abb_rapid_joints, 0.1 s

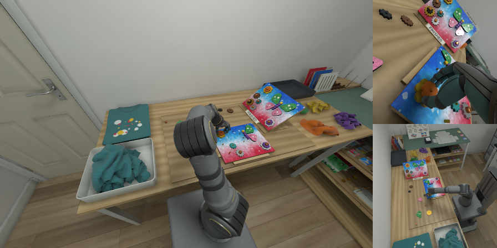R joints -41 30 -62 113 -14 43 85, 431 -183 54, 0 0 -100, -2 -100 0, 32, tips 13 15 104, 18 60 106, 4 60 105. Torso joints 450. Base. Camera 17 139 623, 67 -17 -72, -25 -97 0
MoveAbsJ [-40.8,30.1,-61.9,112.5,-13.7,43.3,85.3], vmax, fine, tool0;
g_MoveTo 32.0;
Set_thumb [13.3,15.5,104.5];
Set_index [18.2,59.8,105.5];
Set_middle [3.8,60.3,105.5];
Set_torso [449.6];
Set_base [0.0,0.0,0.0];

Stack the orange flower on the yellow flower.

MoveAbsJ [-40.5,30.7,-61.5,112.7,-13.4,42.7,85.5], vmax, fine, tool0;
g_MoveTo 16.7;
Set_thumb [14.7,29.2,102.3];
Set_index [17.5,50.7,103.6];
Set_middle [4.1,55.4,104.2];
Set_base [0.2,0.1,0.0];
